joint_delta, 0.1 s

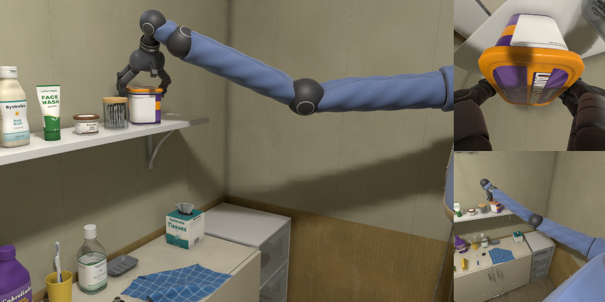R joints 81 -18 -39 44 10 -104 -35, 1097 181 621, 50 -34 -80, 56 83 1, 103, tips 0 -65 176, 15 59 178, -15 62 178. Torso joints 929. Camera 170 1171 717, 50 -84 -22, -86 -52 2

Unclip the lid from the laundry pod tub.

R494511464524502503512483t500516501i500489500m500486500
